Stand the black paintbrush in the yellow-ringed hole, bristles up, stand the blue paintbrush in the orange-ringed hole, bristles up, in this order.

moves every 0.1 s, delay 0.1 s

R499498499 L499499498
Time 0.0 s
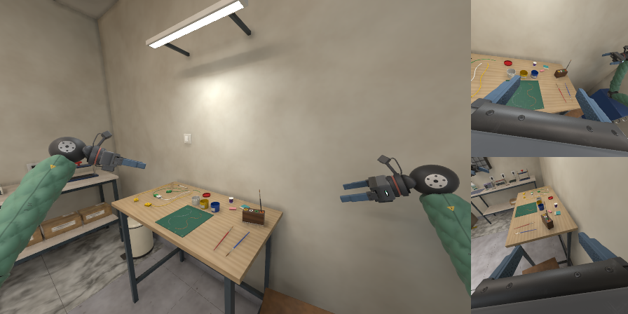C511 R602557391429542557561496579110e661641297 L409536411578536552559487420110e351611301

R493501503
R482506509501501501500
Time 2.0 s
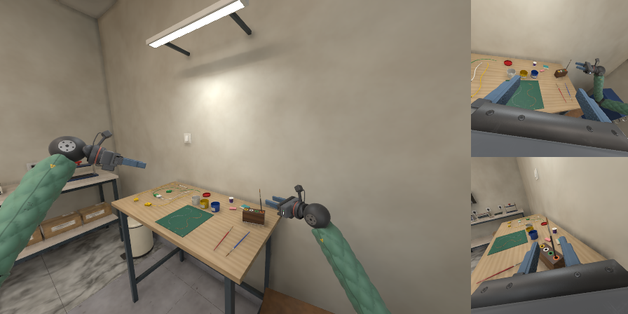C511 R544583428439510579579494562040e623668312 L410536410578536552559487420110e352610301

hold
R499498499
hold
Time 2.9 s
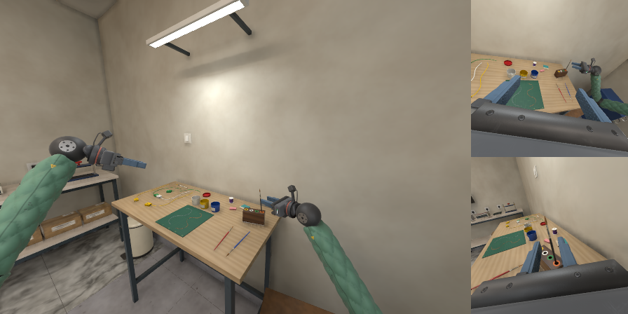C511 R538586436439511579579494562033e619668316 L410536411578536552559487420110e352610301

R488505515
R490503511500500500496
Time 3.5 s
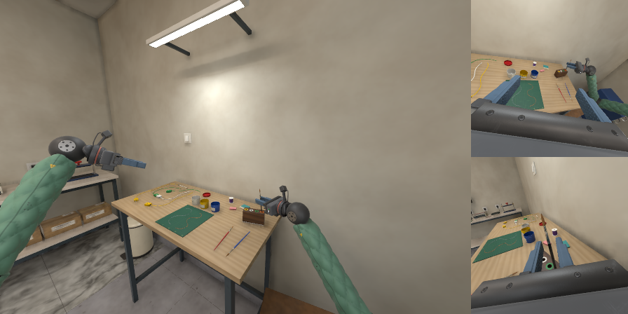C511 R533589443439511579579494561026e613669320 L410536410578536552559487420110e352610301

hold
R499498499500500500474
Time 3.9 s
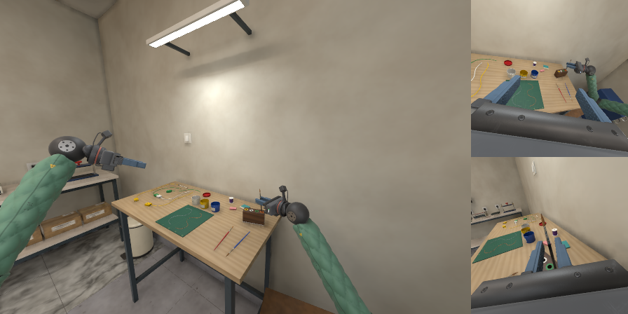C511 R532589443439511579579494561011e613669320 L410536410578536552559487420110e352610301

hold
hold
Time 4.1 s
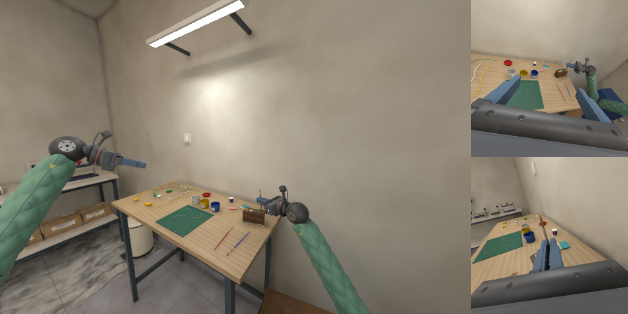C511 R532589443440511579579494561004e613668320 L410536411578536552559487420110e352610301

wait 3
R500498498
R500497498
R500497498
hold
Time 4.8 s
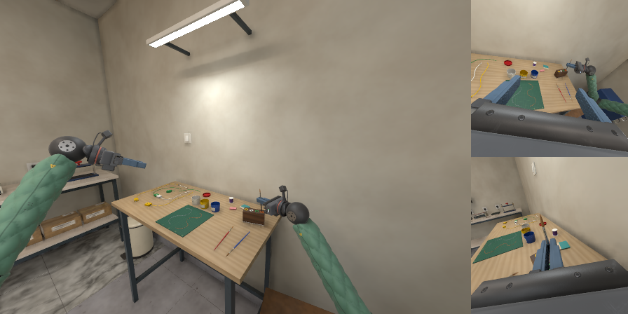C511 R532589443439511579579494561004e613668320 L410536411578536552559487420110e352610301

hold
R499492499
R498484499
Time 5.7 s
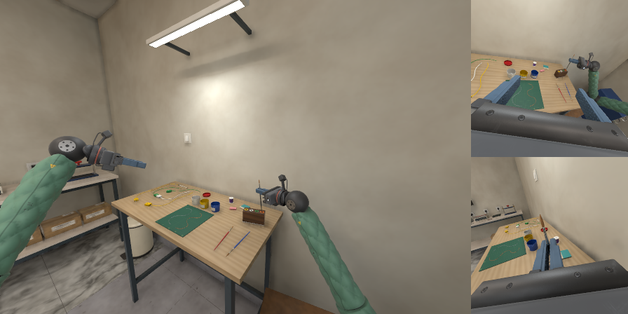C511 R531575443440511579579494561004e611662330 L410536410578536552559487420110e352610301

R468484508503500507500
R467496508503501507500
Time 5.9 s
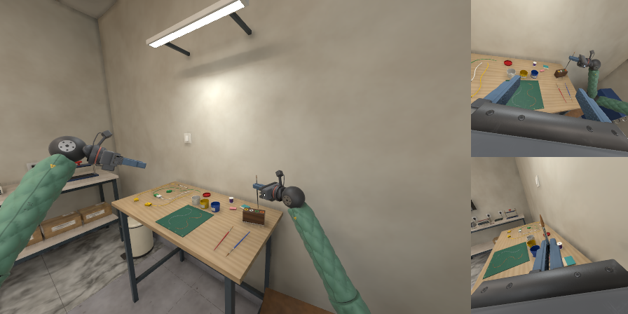C511 R526570445439507579579496561004e605662335 L410536410578536552559487420110e352610301

R476503505503501505500
R486506502502500503500
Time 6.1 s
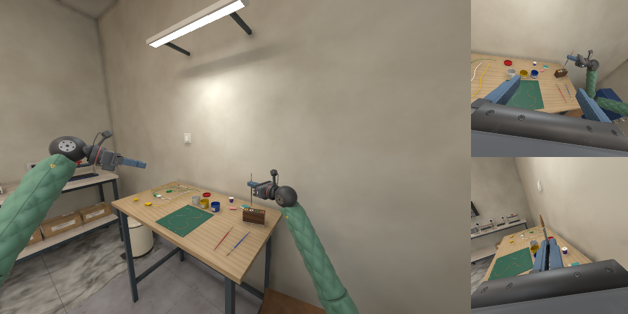C511 R519569447439502579579499561004e597664336 L410536411578536552559487420110e352610301

R495504500
R499502499
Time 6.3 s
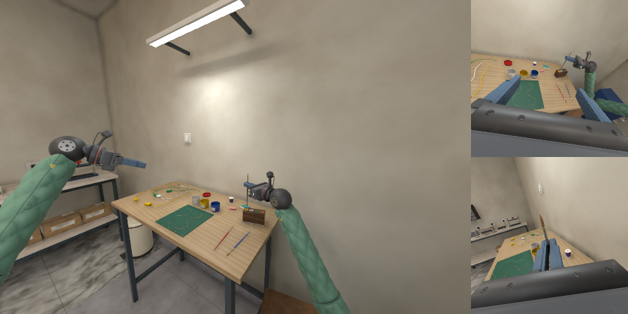C511 R516571448439500579579500561004e594666335 L410536410578536552559487420110e352610301

hold
R500499499
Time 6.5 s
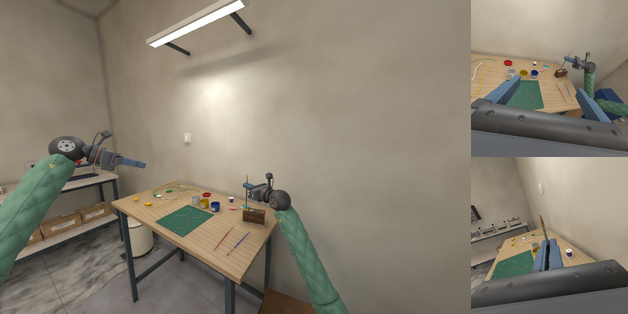C511 R515571448439499579579500561004e593666335 L410536410578536552559487420110e352610301

hold
hold
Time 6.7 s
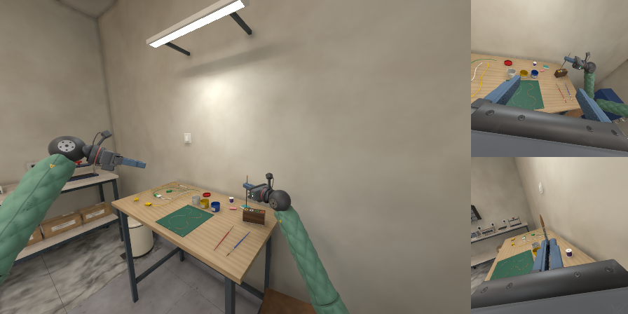C511 R515572448439499579579500561004e593666335 L410536410578536552559487420110e352610301

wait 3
R502498499
hold
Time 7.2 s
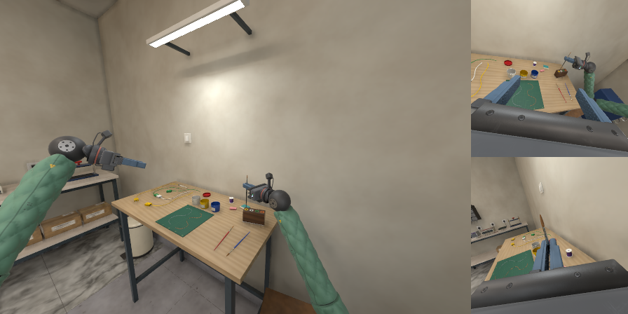C511 R515572448439499579579500561004e593666335 L410536410578536552559487420110e352610301

hold
hold
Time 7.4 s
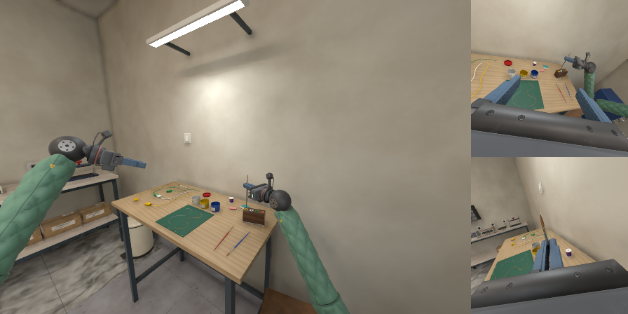C511 R516571448439499579579500561004e593666335 L410536410578536552559487420110e352610301

R499500499500500499500
R499502500500500498500
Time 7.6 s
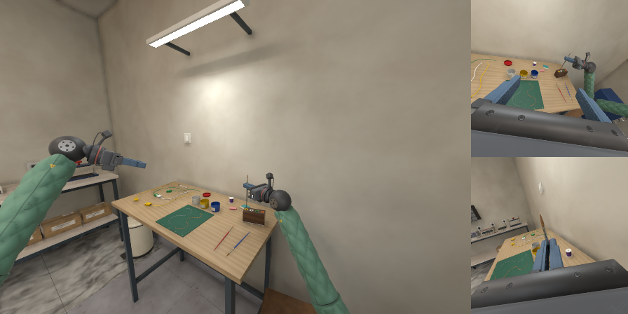C511 R515572448439500579579500561004e593666335 L410536410578536552559487420110e352610301

R500504500500500498500
R500505500
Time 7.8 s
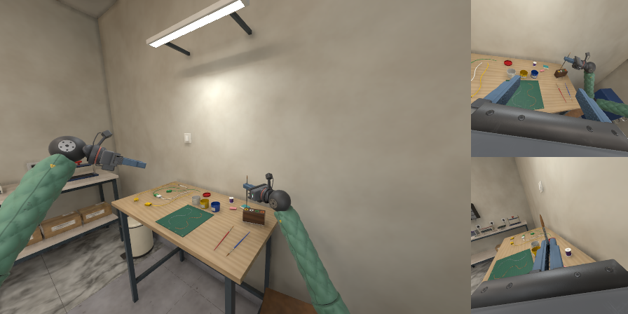C511 R515573448439501579579499561004e594666335 L410536410578536552559487420110e352610301

R500504499
R500504499
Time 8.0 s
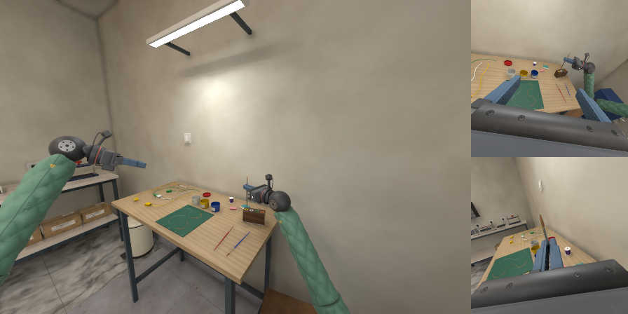C511 R515574448439501579579498561004e594666334 L410536410578536552559487420110e352610301

R500504499
R500504499
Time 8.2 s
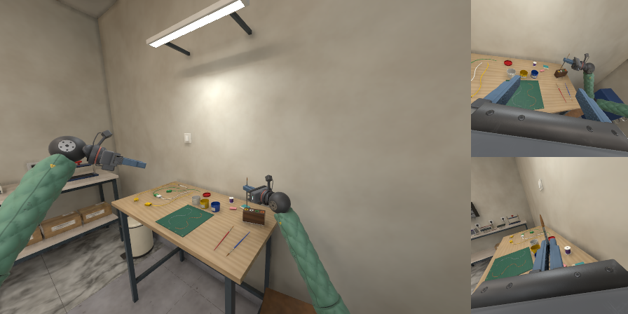C511 R515575448439501579579498561004e594667333 L410536410578536552559487420110e352610301

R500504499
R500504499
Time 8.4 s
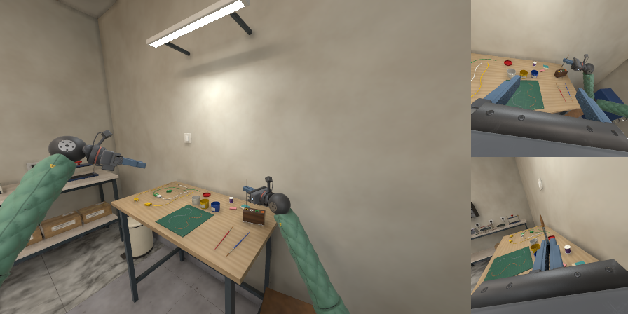C511 R515576448439501579579498561004e595667333 L410536410578536552559487420110e352610301

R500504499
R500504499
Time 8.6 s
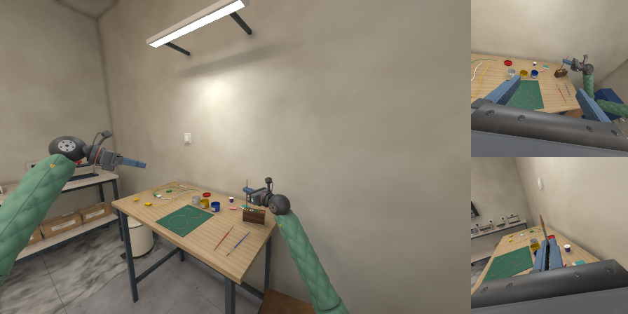C511 R515578448439501579579498561004e595668332 L410536410578536552559487420110e352610301

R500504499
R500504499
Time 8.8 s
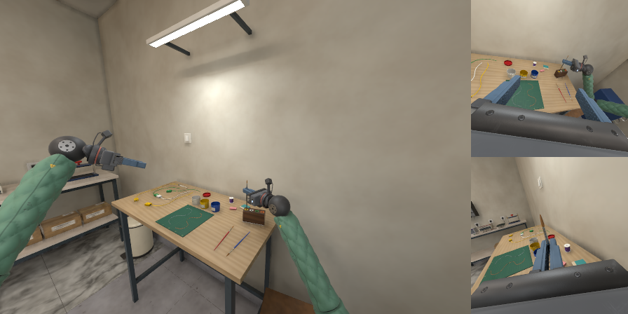C511 R515579448439501579579498561003e595668331 L410536410578536552559487420110e352610301

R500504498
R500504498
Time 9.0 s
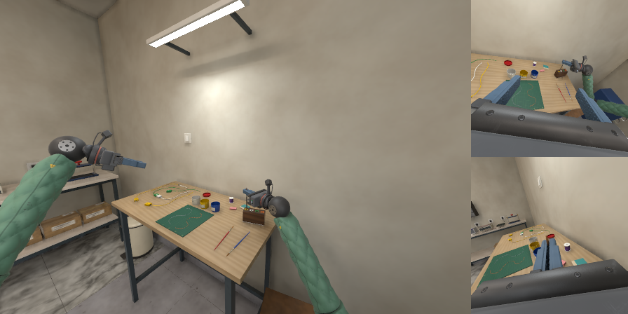C511 R515580448439501579579498561003e595669330 L410536410578536552559487420110e352610301

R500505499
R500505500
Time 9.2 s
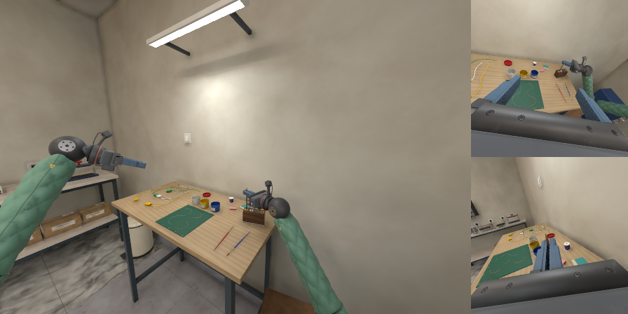C511 R515581448439501579579498561003e595670330 L410536410578536552559487420110e352610301

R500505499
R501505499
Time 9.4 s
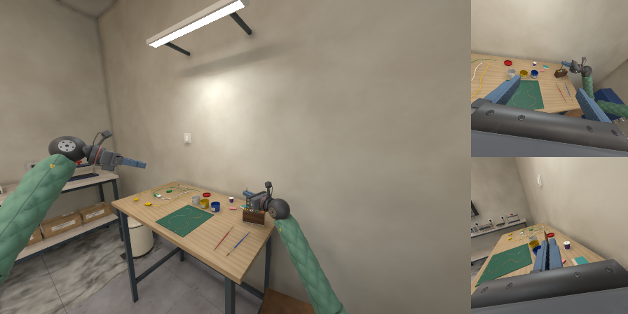C511 R515583448439501579579498561003e595670329 L410536410578536552559487420110e352610301

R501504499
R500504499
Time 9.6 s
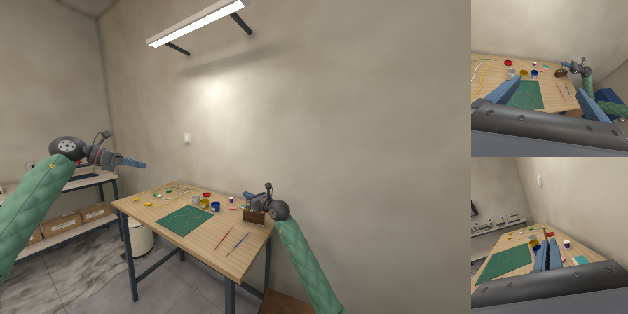C511 R515584448439501579579498561003e595671328 L410536410578536552559487420110e352610301

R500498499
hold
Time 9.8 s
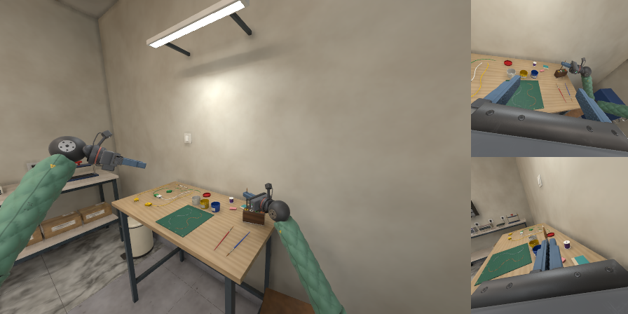C511 R515584448439500579579498561003e595671328 L410536410578536552559487420110e352610301

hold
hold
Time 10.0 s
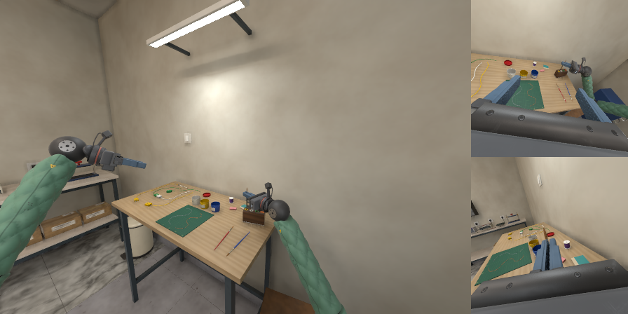C511 R515584449439501579579498561003e595671328 L410536411578536552559487420110e352610301

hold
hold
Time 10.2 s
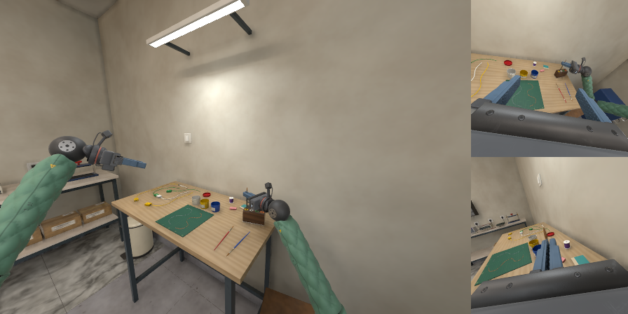C511 R515584448439501579579498561003e595671328 L410536410578536552559487420110e352610301

R500499499500500500520
hold
hold
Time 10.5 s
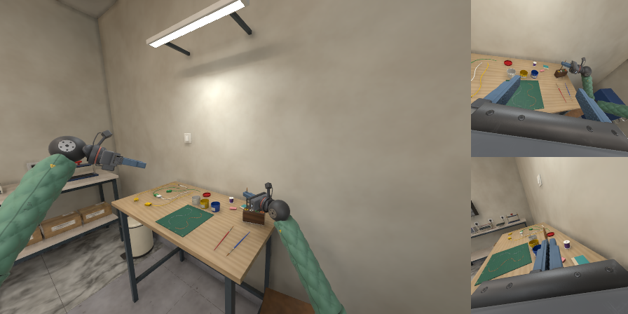C511 R515584448439501579579498561003e595671328 L410536410578536552559487420110e352610301

hold
R502497498
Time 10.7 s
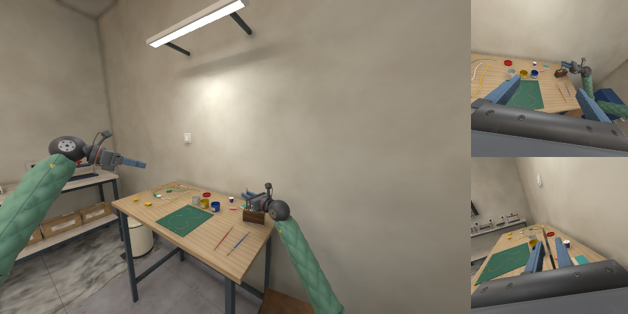C511 R515584448439501579579498561023e595671328 L410536410578536552559487420110e352610301

R504496495
R506495490500500500507
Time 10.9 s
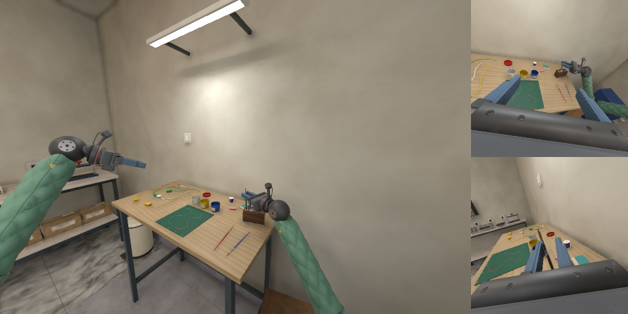C511 R515584448439501579579498561023e596671328 L410536410578536552559487420110e352610301

R509493486
R514489482500500500505
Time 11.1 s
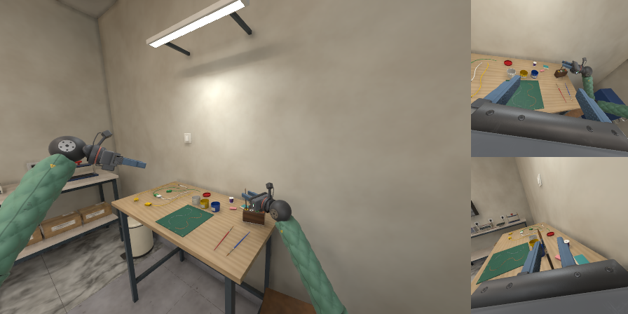C511 R517583446439501579579498561030e597671327 L410536410578536552559487420110e352610301

R518485476
R519484475500500500505
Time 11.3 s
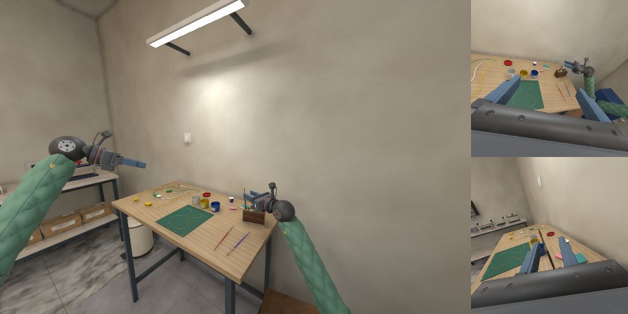C511 R519581443439501579579498561035e599671325 L410536410578536552559487420110e352610301

R515486479
R510489486 L500499499
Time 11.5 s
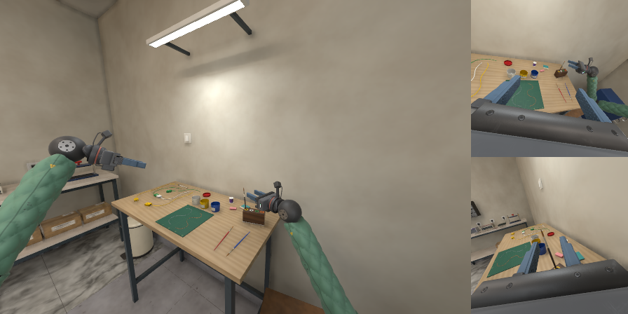C511 R524578437439501579579498561040e603671324 L410536410578536552559487420110e352610301

R505494493
R501497497
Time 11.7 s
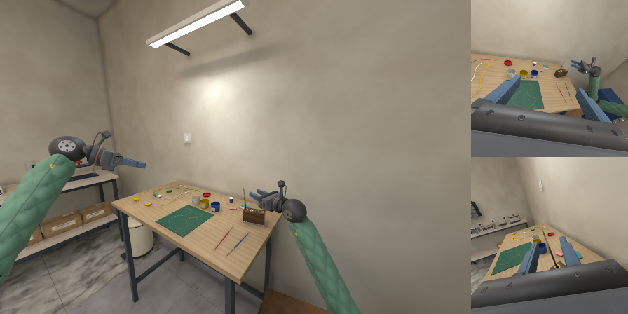C511 R526576434439501579579499561040e605670323 L410536410578536552559487420110e352610301

hold
hold
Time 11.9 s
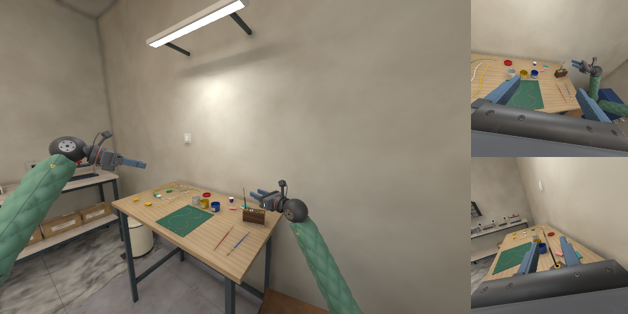C511 R526575434439501579579499561040e605670323 L410536411578536552559487420110e352610301

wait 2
R499499499
hold
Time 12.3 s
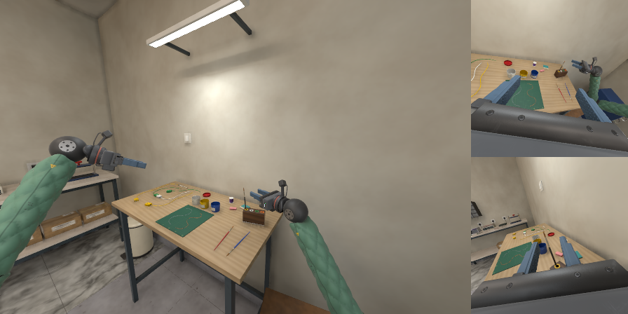C511 R526575434439501579579499561040e605670323 L410536411578536552559487420110e352610301

hold
hold
R494504494500497496500
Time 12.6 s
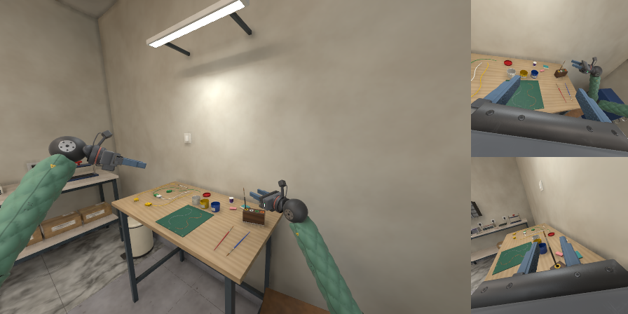C511 R526576434439501579579499561040e605670323 L410536410578536552559487420110e352610301

R489509488500494492500
R489510486500491489500
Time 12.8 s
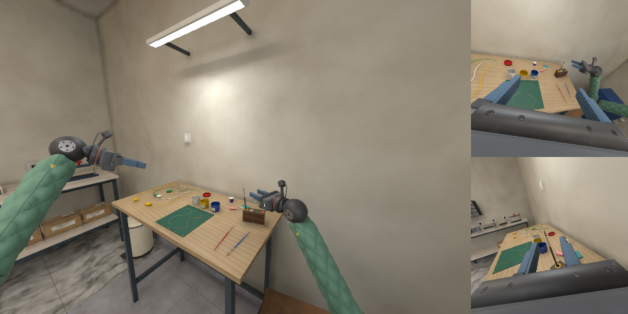C511 R525576433438503578578497562040e606670323 L410536410578536552559487420110e352610301

R490508486501489487500
R490508487501488486500
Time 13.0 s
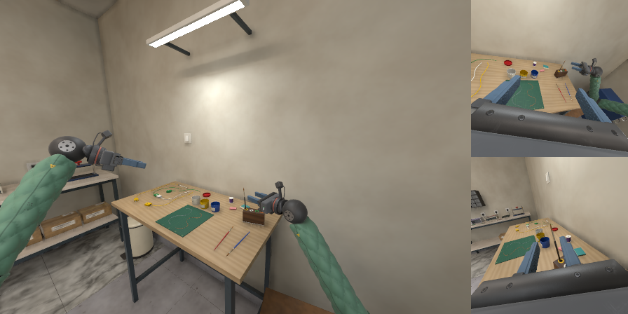C511 R522579430434507575574491567040e612667323 L410536410578536552559487420110e352610301

R490508487500488485500
R490507487500488485500
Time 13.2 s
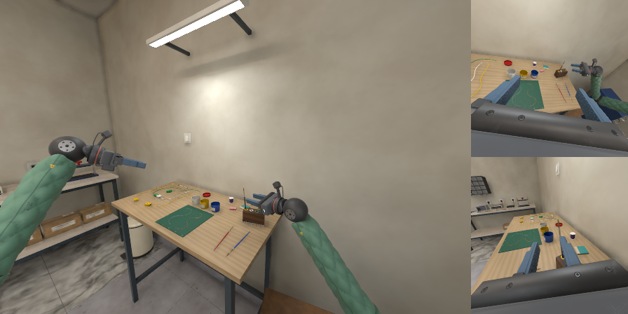C511 R520581428429514569567483573040e620662324 L410536410578536552559487420110e352610301

R490506487500488485500
R491507487500488485500
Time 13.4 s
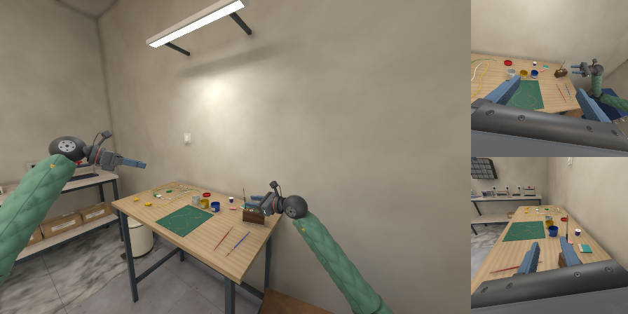C511 R518583425425522562558476578040e626655327 L410536411578536552559487420110e352610301

R491507487500488485500
R491507487500488485500
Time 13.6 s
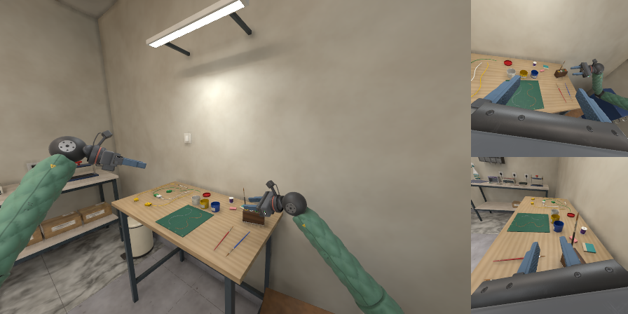C511 R516585423423531556548470583040e631649330 L410536411578536552559487420110e352610301

R491506486500488485500
R491507486499488486500
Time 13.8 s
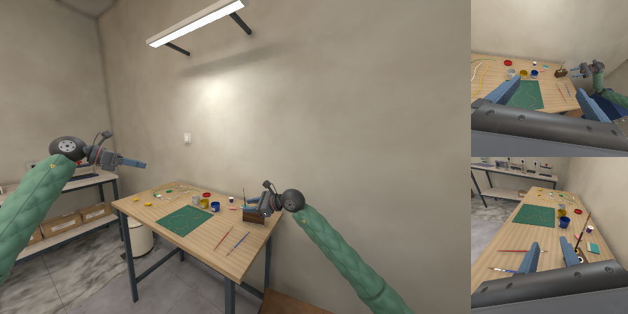C511 R514587420422539549536465586040e634644333 L410536411578536552559487420110e352610301

R492507487499488486500
R492507487500488485500
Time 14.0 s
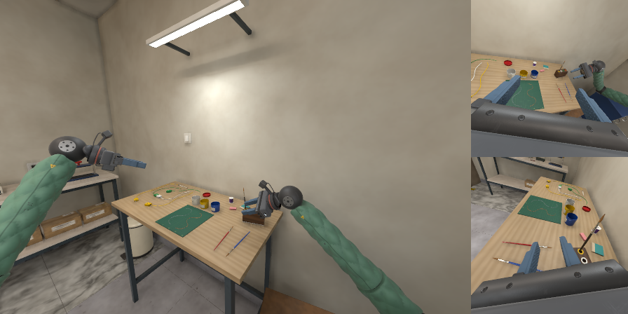C511 R512589417423548542525462589040e636639336 L410536410578536552559487420110e352610301

R492507487500488485500
R492506487500488485500e490486519
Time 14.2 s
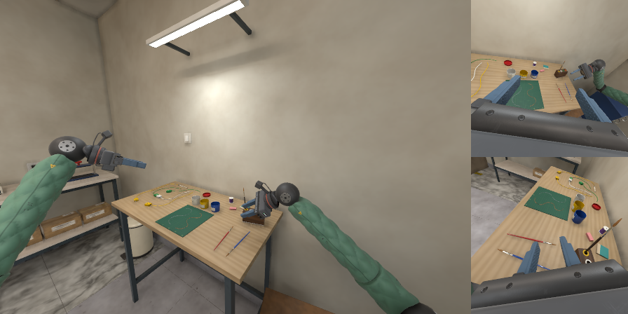C511 R511591415425556535513460591040e636634339 L410536410578536552559487420110e352610301

R493506487500488485500
R493507487500488485500
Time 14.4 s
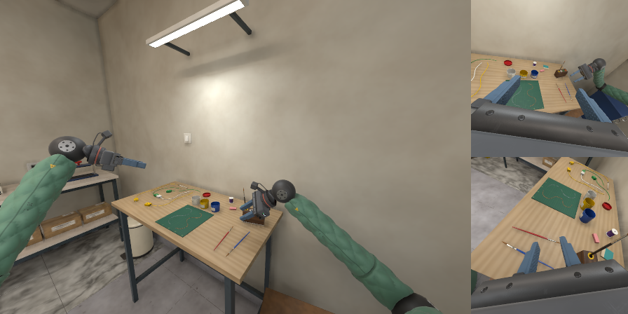C511 R509593412429564529500459591040e635631343 L410536410578536552559487420110e352610301

R493508487500489485500
R493508487500489485500
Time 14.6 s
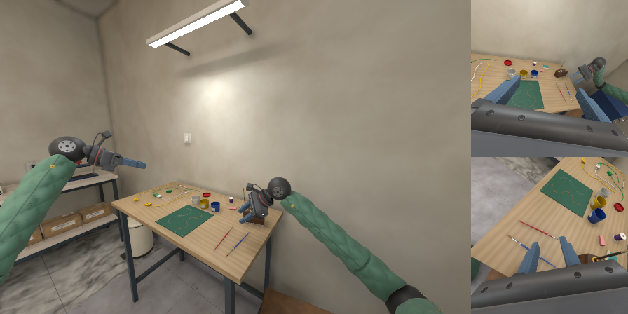C511 R508595410434572523488460591040e634627346 L410536410578536552559487420110e352611301

R494507487500488485500
R494507488500488486500
